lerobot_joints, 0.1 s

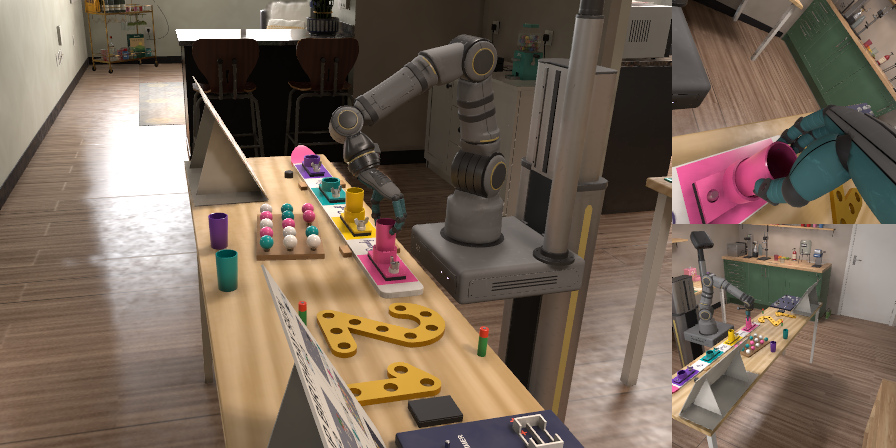R joints -30 6 -20 114 38 79 -122, 335 154 100, -1 0 -100, -48 88 1, 35, tips 14 15 104, 18 63 106, 2 63 105. Torso joints 429. Base. Camera 781 1327 589, -26 -89 -36, -96 27 2
{"j1.pos": -30.4, "j2.pos": 5.6, "j3.pos": -20.2, "j4.pos": 113.5, "j5.pos": 37.7, "j6.pos": 78.7, "j7.pos": -121.9, "grip.pos": 43, "thumb_x.pos": 14.5, "thumb_y.pos": 15.4, "thumb_z.pos": 104.5, "index_x.pos": 18.2, "index_y.pos": 63.1, "index_z.pos": 105.5, "middle_x.pos": 2.5, "middle_y.pos": 62.8, "middle_z.pos": 105.3, "t1.pos": 428.7, "forward.pos": 0.0, "left.pos": 0.0, "turn_left.pos": 0.0}

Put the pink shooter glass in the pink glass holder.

{"j1.pos": -30.3, "j2.pos": 6.4, "j3.pos": -20.0, "j4.pos": 114.5, "j5.pos": 38.2, "j6.pos": 77.3, "j7.pos": -123.1, "grip.pos": 25, "thumb_x.pos": 14.4, "thumb_y.pos": 23.9, "thumb_z.pos": 103.5, "index_x.pos": 18.2, "index_y.pos": 56.6, "index_z.pos": 104.5, "middle_x.pos": 2.6, "middle_y.pos": 59.4, "middle_z.pos": 104.8, "t1.pos": 428.7, "forward.pos": 0.0, "left.pos": 0.0, "turn_left.pos": 0.0}
